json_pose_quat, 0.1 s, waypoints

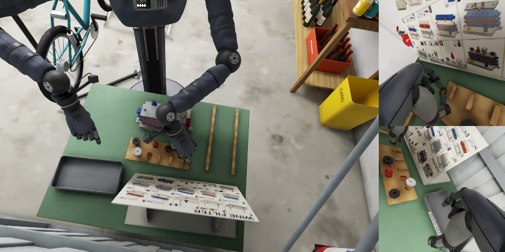R 491 -279 953, 0 0 -100, 94 35 0, 47, tips 15 5 125, 14 89 126, 6 44 74, -10 41 65, -22 39 59. L 613 31 864, 0 0 -100, -85 -53 0, 6, tips 18 -31 107, 18 -61 108, 6 -43 66, -10 -41 59, -21 -40 54. Camera 892 -66 1751, -41 16 -90, 21 97 8
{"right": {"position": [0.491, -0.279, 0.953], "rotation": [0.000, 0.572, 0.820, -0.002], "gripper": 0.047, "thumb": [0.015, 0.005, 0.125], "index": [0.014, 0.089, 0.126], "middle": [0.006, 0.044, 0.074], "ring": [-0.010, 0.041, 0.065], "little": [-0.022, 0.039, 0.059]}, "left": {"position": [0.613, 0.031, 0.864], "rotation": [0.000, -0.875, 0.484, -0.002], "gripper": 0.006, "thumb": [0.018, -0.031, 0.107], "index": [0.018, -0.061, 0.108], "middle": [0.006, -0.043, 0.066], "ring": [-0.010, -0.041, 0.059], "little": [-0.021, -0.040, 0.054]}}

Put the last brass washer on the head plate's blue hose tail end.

{"right": {"position": [0.491, -0.278, 0.953], "rotation": [0.000, 0.566, 0.825, -0.001], "middle": [0.006, 0.044, 0.073], "little": [-0.021, 0.039, 0.058]}, "left": {"position": [0.600, 0.024, 0.886], "rotation": [0.000, -0.861, 0.508, 0.000], "gripper": 0.000, "thumb": [0.018, -0.033, 0.105], "index": [0.019, -0.057, 0.106], "middle": [0.006, -0.043, 0.065], "ring": [-0.010, -0.040, 0.060]}}
